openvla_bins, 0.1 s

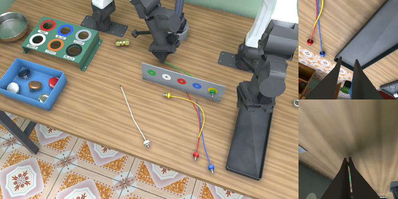R 48 -152 1118, 38 69 62, 48 -72 50, 4. L 285 15 883, -11 75 65, 99 4 12, 22. Camera 911, -1 -50 -87

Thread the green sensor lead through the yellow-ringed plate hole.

129 128 128 128 128 127 7 128 128 128 128 128 128 72
